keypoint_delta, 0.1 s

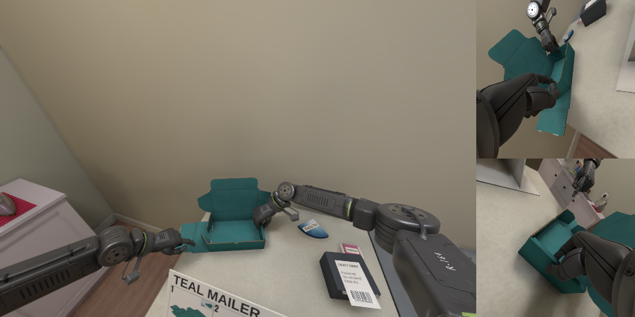R 92 598 385, -2 100 -1, -99 -2 -17, 0, tips 15 29 104, 14 44 105, 5 37 53, -9 36 47, -18 35 43. L -201 555 268, 11 99 8, -80 13 -59, 0, tips 27 -65 79, 24 -92 102, 4 -34 54, -9 -31 49, -19 -32 46. Base. Camera 1449, 0 56 83, 100 0 0

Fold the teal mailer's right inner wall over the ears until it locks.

R504500515504500500495499501t501533482i507468478r500500500l500500500 L500500500t500500500i500500500m500500500r500500500l500500500 B500500500
